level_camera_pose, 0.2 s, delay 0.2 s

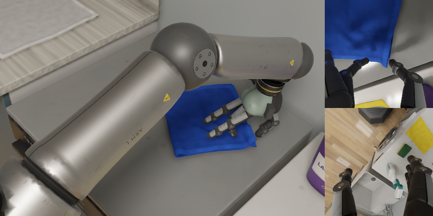R 295 473 25, 0 100 0, 1 0 100, 126, tips 0 -75 145, 23 74 147, 0 74 147, -23 74 147. L 245 759 694, -13 99 0, 98 13 13, 47, tips 0 33 145, 23 -102 129, 0 -31 147, -23 -102 130. Camera 1656, 3 70 71, 100 -5 0
R574618256500600500501500600126t500500500i500500500m500500500r500500500 L561690424487599500598513513047t500500500i500500500m500500500r500500500

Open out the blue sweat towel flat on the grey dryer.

L562691423489599499599511513047r500501500
